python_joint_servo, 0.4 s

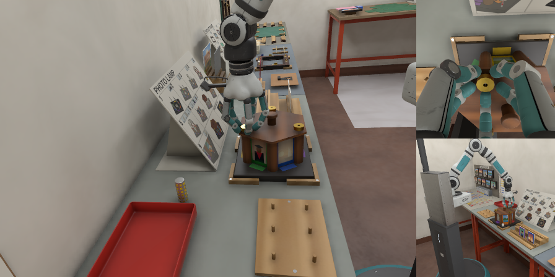R joints 38 32 112 0 36 127, 446 -299 137, 0 0 -100, -97 -25 0, 33, tips 0 -24 147, 23 -8 146, 14 20 146, -14 20 147, -23 -8 147. Torso joints 749. Base. Camera 617 399 502, -8 -87 -48, -98 16 -12
arm.servo_j([0.660, 0.560, 1.956, 0.002, 0.631, 2.225])
arm.gripper.move(0.033)
arm.move_thumb(0.000, -0.024, 0.147)
arm.move_index(0.023, -0.008, 0.146)
arm.move_middle(0.014, 0.020, 0.146)
arm.move_ring(-0.014, 0.020, 0.147)
arm.move_little(-0.023, -0.008, 0.147)
torso.move(0.749)
base.move(0.000, 0.000, 0.000)

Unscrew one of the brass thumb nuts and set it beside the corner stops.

arm.servo_j([0.658, 0.558, 1.960, 0.001, 0.624, 2.901])
arm.gripper.move(0.016)
arm.move_thumb(0.000, -0.016, 0.147)
arm.move_index(0.015, -0.005, 0.146)
arm.move_middle(0.010, 0.014, 0.146)
arm.move_ring(-0.009, 0.013, 0.147)
arm.move_little(-0.017, -0.005, 0.147)
